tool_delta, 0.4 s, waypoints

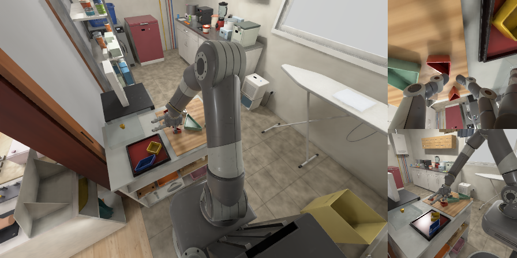R -153 726 605, -22 92 32, -96 -15 -21, 15, tips 0 -20 176, 30 125 157, 0 18 178, -30 125 157. Base. Camera 814, 0 78 62, 100 0 0

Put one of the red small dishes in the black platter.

R514493536500500500501t500500500i500500500m500500500r500500500 B500500500
